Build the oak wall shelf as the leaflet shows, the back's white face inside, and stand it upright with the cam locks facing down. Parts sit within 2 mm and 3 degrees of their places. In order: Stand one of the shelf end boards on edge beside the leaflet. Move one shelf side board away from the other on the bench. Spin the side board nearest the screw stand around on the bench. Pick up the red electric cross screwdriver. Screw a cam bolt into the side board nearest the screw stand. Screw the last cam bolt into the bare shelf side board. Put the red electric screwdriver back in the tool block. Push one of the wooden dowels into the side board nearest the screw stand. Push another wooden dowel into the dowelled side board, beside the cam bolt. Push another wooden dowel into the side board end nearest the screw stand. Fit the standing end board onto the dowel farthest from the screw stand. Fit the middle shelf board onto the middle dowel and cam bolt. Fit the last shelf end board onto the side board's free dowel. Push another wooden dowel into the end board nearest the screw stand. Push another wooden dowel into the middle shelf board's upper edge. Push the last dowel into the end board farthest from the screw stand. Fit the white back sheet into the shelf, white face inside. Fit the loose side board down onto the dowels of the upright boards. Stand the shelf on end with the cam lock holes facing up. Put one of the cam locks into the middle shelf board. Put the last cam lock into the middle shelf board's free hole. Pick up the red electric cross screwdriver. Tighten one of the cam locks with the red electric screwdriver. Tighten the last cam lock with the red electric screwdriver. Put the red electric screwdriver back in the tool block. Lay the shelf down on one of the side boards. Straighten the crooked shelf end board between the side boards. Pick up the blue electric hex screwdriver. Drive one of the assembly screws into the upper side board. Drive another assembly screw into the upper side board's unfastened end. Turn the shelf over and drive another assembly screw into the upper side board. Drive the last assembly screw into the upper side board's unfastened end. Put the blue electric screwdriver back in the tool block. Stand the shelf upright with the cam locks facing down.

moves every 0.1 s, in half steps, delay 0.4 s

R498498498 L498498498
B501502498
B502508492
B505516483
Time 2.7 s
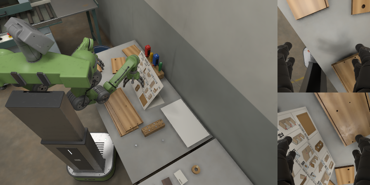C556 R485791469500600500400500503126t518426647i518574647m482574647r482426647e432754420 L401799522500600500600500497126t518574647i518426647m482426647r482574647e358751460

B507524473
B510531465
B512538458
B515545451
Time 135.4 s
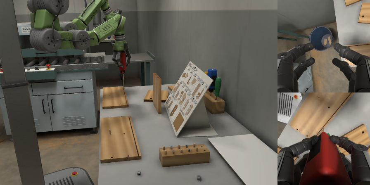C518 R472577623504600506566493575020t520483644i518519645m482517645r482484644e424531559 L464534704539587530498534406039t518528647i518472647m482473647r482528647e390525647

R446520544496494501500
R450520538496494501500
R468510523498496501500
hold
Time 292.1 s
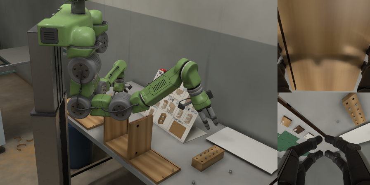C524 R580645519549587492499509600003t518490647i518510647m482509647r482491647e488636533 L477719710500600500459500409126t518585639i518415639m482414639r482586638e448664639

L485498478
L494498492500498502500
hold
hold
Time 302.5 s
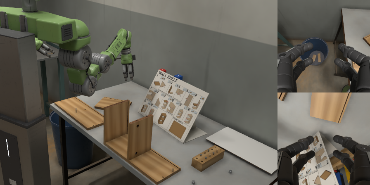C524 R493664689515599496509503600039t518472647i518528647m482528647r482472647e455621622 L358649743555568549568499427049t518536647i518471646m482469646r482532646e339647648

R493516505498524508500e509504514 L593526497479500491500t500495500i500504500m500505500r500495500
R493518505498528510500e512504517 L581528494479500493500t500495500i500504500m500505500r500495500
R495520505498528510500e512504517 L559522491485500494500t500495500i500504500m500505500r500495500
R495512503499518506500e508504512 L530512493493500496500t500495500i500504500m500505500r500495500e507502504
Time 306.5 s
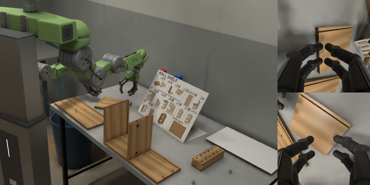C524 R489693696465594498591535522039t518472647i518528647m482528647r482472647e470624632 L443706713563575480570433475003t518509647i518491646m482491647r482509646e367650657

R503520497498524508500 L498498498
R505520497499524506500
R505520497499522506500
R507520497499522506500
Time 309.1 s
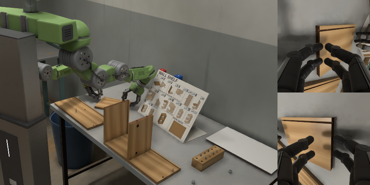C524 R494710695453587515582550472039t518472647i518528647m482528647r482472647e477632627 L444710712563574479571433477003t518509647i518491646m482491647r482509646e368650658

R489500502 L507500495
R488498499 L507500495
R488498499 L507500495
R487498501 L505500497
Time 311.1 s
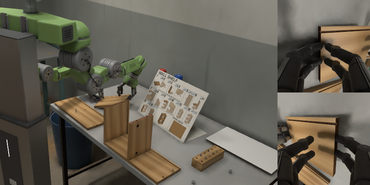C524 R487698697468594511589534470043t518472647i518531647m482531647r482472647e467629625 L446714711563575479571434476004t518509647i518490647m482490647r482509646e369651658

R445460516495498487500m500486497 L497506497
R443464518493500486500m500487497 L494506499i500504499m500504499r500502501
R440468519493500486500 L494506499m500504498
R438474519495500487500 L494506499m500504498
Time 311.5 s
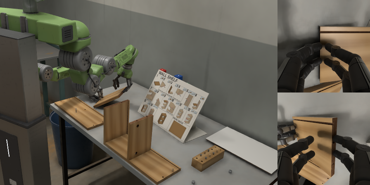C524 R480687700481598507593520468039t518472647i518527647m482528647r482472647e460624625 L445714712563575479571434476004t518509647i518489647m482489648r482508646e369652658

R436478520495500487500i500491498 L492506500t500502501i500501499
R434482520495500487500m500491498 L492506500i500499500m500499500r500503502
R434488520494500488500i500494499m500492499 L492506500i500498500
R436492520494500488500m500493499 L492506500m500498500r500503501
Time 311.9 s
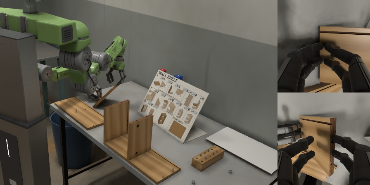C524 R471678703494600502595506468037t518472647i518525646m482525646r482472647e452620628 L443714712564574480570433476000t518508646i518492647m482491647r482508646e368652658

R438498519494498488500i500496500m500495500 L490506500t501503501r500503501
R441502517494500488500i500498500 L483504502t501503501m500499500r500503501
R443506516494500488500i500499501m500497501 L476498505
R447510515496500489500i500501501m500499501 L471490510t500499500r500500499
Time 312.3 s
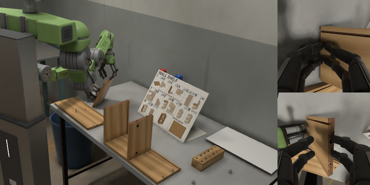C524 R459671707507600498594493468035t518472647i518523645m482523645r482472647e444617631 L441714713564574479570433477001t518509646i518491647m482492646r482509647e367652658

R454512512496500491500i500502502m500500502 L469486511r500499499
R463514510497500493500i500503502m500500502 L469482509r500498499
R472514506497500495500m500501502 L472480508r500499500
R479514503498500498500i500503501m500501501 L480480506
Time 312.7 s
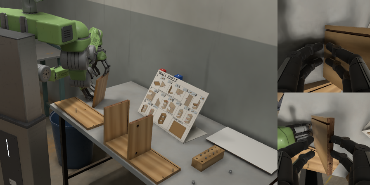C524 R447669711518598494593481469034t518472647i518522645m482523645r482472647e436614637 L437714714564574479571433477005t519511647i518491647m482491646r482511647e366652658

R487516501498500500500i500503501 L489482504
R494514499m500500501 L496490501
Ri500501500
Rm500498500
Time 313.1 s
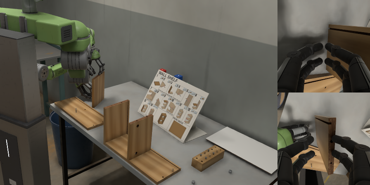C524 R440669713525596492591474469037t518472647i518525647m482526647r482472647e430612641 L430710716564574479571433477003t519510647i518491647m482491646r482510646e363651658

hold
R501512496502500502500m500497500 L500498498
Ri500499500
R501504496e504510499
R503492497501500504500m500496500e506512501 Le502500502
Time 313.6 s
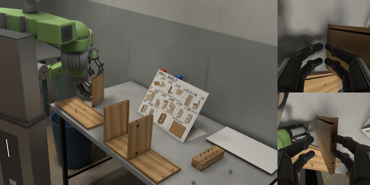C524 R439669713526596491591473469041t518472647i518529647m482529647r482472647e429612642 L430709716564574479571433477003t519510647i518491647m482491646r482510647e362650658

R507484495503500507500i500499500e509510498
R511480496504500511500m500499500e515508495 Le502498502
R516484493506500518500m500501500e524512493 Le502496502
R524486493509500525500m500502500e535516490 Le501494504
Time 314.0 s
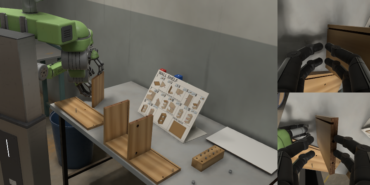C524 R439669713526596491591473469040t518472647i518529647m482529647r482472647e429613642 L429708717564574479571433477003t519510647i518491647m482491646r482510647e362650658

R530488495508500527500
R528488496509500525500
R519492496506500518500
hold
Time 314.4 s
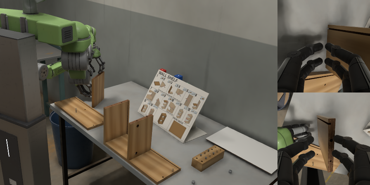C524 R440666713518598494593481469040t518472647i518528647m482526647r482472647e432615640 L429708717564574479571433477003t519510647i518491647m482491646r482510647e362650658

R501498496
hold
hold
hold
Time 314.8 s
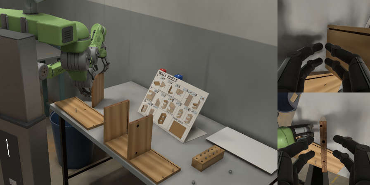C524 R445664713501600500595499468040t518472647i518528647m482528647r482472647e439616638 L430708717563574479571433477003t519510647i518491647m482491646r482510647e362649658

hold
R503502495
hold
R503500497
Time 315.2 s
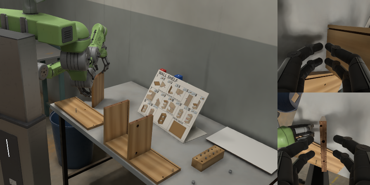C524 R445664713501600500595499469040t518472647i518528647m482528647r482472647e439616637 L429708717564574479571433477003t519510647i518491647m482491646r482510647e362649658

hold
hold
R497516497t500504500i500497500m500497500r500503500 Le503486507
R497534497502502502500t500505499i500494499m500494499r500506499
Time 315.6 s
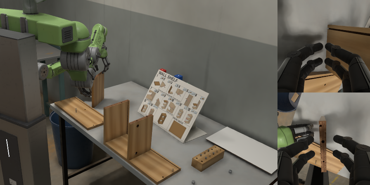C524 R446664713501600500595499468040t518472647i518528647m482528647r482472647e439617637 L430708717564574479571433477003t519510647i518491647m482491646r482510647e362649658

R497540497t500516495i500478493m500478493r500521494
R499540496t500502500i500498500m500498500r500501500
R500536498t500496501m500504501r500496501
R500536498i500510503m500510503r500491503
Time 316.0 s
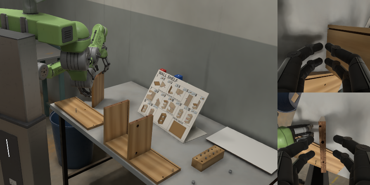C524 R446665713501600500595499468038t518473647i518527647m482527647r482472647e439617637 L430709716564574479571433477003t519510647i518491647m482491646r482510647e362648658

R500520498i500505501m500505501r500497501
hold
hold
Rt500502500i500497500m500497500r500502500
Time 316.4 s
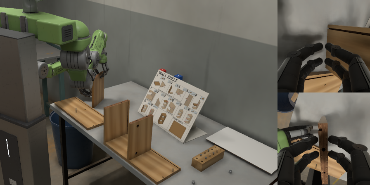C524 R445674713500600500595500468024t518479646i518520646m482520646r482479645e439622637 L430709717563574479571433477003t519510647i518491647m482491646r482510647e362648659

Rt500508500i500492500m500492500r500508500
Rt500511500i500488500m500488500r500512500
Rt500510497i500486495m500486495r500514495
Rt500501500i500499500m500499500r500501500
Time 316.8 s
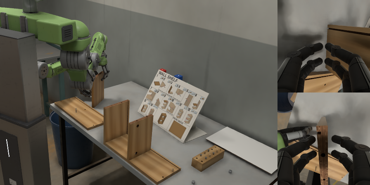C524 R445677713500600500595500468032t518476646i518524646m482524647r482476646e439624636 L430708717564574479571433477003t519510647i518491647m482491646r482510647e362648659

Rt500505499i500493498m500493498r500507498
Rt500520491i500473487m500473487r500527487
Rt500533481i500456470m500456470r500544470
Rt500535476i500453463m500453463r500547463
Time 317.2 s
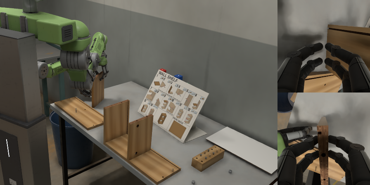C524 R445677713500600500595500468013t518485646i518514646m482514646r482486645e439624636 L430709717564574479571433477003t519510647i518491647m482491646r482510647e362648659

Rt501533479i500455467m500455467r500544467
Rt501530481i500458470m500457470r500542471
Rt500529482i500459471m500459471r500540472
Rt500528483i500459472m500460472r500540473
Ri500460473m500460473r500539474
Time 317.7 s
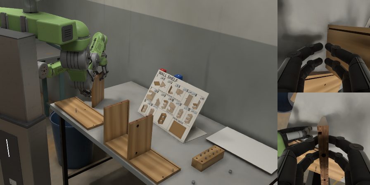C524 R445677713500600500595500468009t518488645i518513645m482513645r482488645e439624636 L430709717564574479571433477003t519510647i518491647m482491646r482510647e362648659

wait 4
R499496496
hold
hold
hold
R500482498e501498506 Le501498504
R500466498
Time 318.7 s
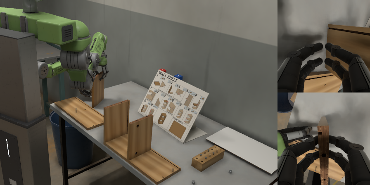C524 R445677713500600500595500468009t518488645i518513645m482513646r482488645e439624636 L430709717564574479571433477003t519510647i518491647m482491646r482510647e362648659

R501460496
R499462496
R499474496
hold
R501498496
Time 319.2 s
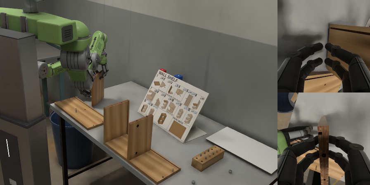C524 R445674713500600500595500468009t518488645i518513645m482513646r482488645e439623637 L430709717564574479571433477003t519510647i518491647m482491646r482510647e362647659

hold
hold
R501496496
R501492496 L500496498
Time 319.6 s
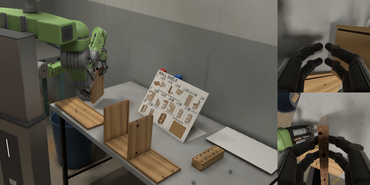C524 R445669713500600500595500468009t518488645i518513645m482513646r482488645e439620637 L430709717564574479571433477003t519510647i518491647m482491646r482510647e362647659

R501484496e501486504 L500486498e503492505
R500472498e501476504 L500472498e501484504
R499468496e501472506 L499468496e502478502
R499468496e501470504 L499472496e501476504
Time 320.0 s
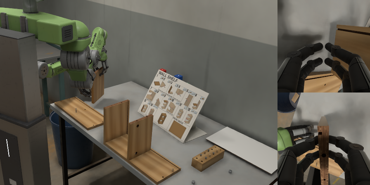C524 R445669713500600500595500468009t518488645i518513645m482513646r482488645e439620637 L430709717564574479571433477003t519510647i518491647m482491646r482510647e362647659

R499470496e501472504 L499474496e503474507
R501470496e501472504 L500472498e503474507
R501472496e501472504 L500474498e503476505
R500472498e501472504 L500474498e503476505
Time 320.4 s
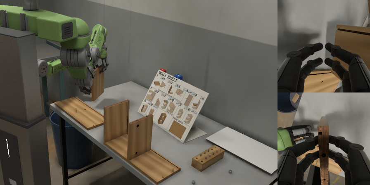C524 R445664713500600500595500468009t518488645i518513645m482513646r482488645e439616637 L430703717564574479571433477003t519510647i518490647m482491646r482510647e362644658

R500474498e501474504 L499476496e503476505
R501474496e501474504 L499474496e503476505
R499474496e501476504 L501476496e503476505
R499472496e501474504 L500474498e503476507
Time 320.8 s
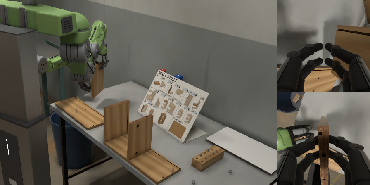C524 R445658713500600500595500468009t518488645i518513645m482513646r482488645e439611637 L430698717564574479571433477003t519510647i518490647m482491646r482510647e362639658

R501472496e501474504 L500474498e503476507
R501474496e501474504 L500476498e503478505
R501476496e501476504 L501478496e503478505
R501476496e501476504 L499478496e503478505
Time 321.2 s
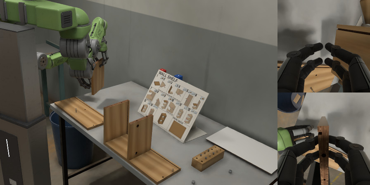C524 R445653713500600500595500468009t518488645i518513645m482513646r482488645e439606637 L430693717563574479571433477003t519510647i518490647m482491646r482510647e362634658

R501472496t500527484i500461474m500461474r500538475e501474504 L499474496e501478504
R499474496e501474504 L498474498e503478505
R499474496e501476504 L500476498e503478507
R499476496e501478504 L501478496e503478507
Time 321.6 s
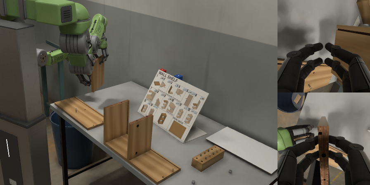C524 R445649713500600500595500468009t518488645i518513645m482513646r482488645e439601637 L430688717564574479571433477003t519510647i518491647m482491646r482510647e362629658

R501474496e501474504 L501476496e503478505
R501476496e501474504 L500476498e503478505
R501474496e501476504 L498476498e503478505
R501476496e501478504 L499478496e503478505
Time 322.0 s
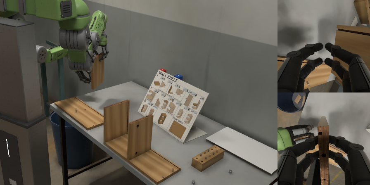C524 R445644713500600500595500468009t518488645i518513645m482513646r482488645e439596637 L430683717564574479571433477003t519510647i518490647m482491646r482510647e362624658

R501476496e501476504 L501478496e503478505
R499474496e501476504 L501476496e503478505
R499474496e501476504 L500476498e503478505
R501476496e501476504 L498478498e503480505
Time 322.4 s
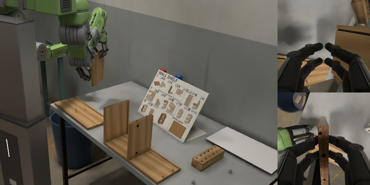C524 R445639713500600500595500468009t518488645i518513645m482513646r482488645e439591637 L430679717563574479571433477003t519510647i518490647m482491646r482510647e362619658

R501478496e501478504 L499478496e503480505
R501476496e501478504 L501478496e503480505
R499480496e501480504 L501482496e503482507
R499488496e501486504 Le503486507
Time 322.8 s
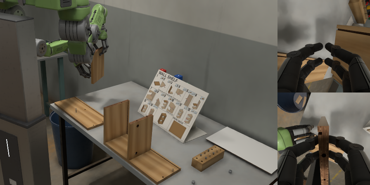C524 R445635713500600500595500468009t518488645i518513645m482513646r482488645e439587637 L430674717563574479571433477003t519510647i518490647m482491646r482510647e362615658

Re501492504 Le503490507
L500496498
hold
hold
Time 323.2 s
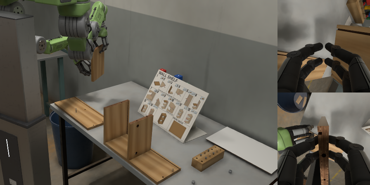C524 R445631713500600500595500468009t518488645i518513645m482513646r482488645e439583637 L430670717563574479571433477003t519510647i518491647m482491646r482510647e362611658

R532484487498504498500 Le503488507
R565470478498510498500
R582462472500514498500 L501498496
R585462468500516498500
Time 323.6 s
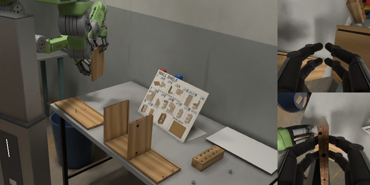C524 R445631713500600500595500468009t518488645i518513645m482513646r482488645e439582637 L430670717563574479571433477003t519510647i518490647m482491646r482510647e362609659

R570464473500514498500
R553474475498510498500e523498497 Le501498504
R556474472498510498500e526504494
R572470465500514498500e534494487
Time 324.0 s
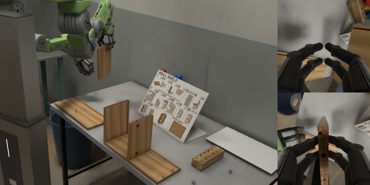C524 R458626709501600500592499460009t518488645i518513645m482513646r482488645e444579635 L430671717564574479571433477003t519510647i518490647m482491646r482510647e362608659

R588466455500518498500e539488482
R594470446498520498500e540490478
R595474442500520498500e540488476 Le502504502
R594480437500522498500
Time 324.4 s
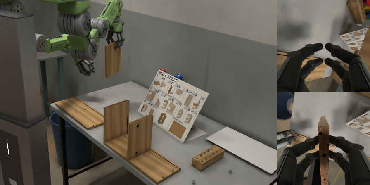C524 R472620704503600500588498452009t518488645i518513645m482513646r482488645e450578632 L430670717564574479571433477003t519510647i518490647m482491646r482510647e362608659

R591484433500522498500
R588488430500522498500
R584492427500522498500
R583494425498524498500e535506471 Le501498504
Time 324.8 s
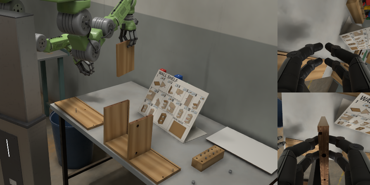C524 R493615693504600501580498440009t518488645i518513645m482513646r482488645e458576626 L430670717563574479571433477003t519510647i518490647m482491646r482510647e362608659

R580498420500524500500
R576502417500524500500
R571504414500524500500
R565506412500522498500
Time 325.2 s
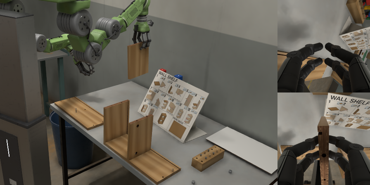C524 R512613678505600501568497427009t518488645i518513645m482513646r482488645e465575619 L430670717564574479571433477003t519510647i518490647m482491646r482510647e362608659

R558506419500520498500
R546504426500518500500
R534504440500516500500
R529504447500514500500
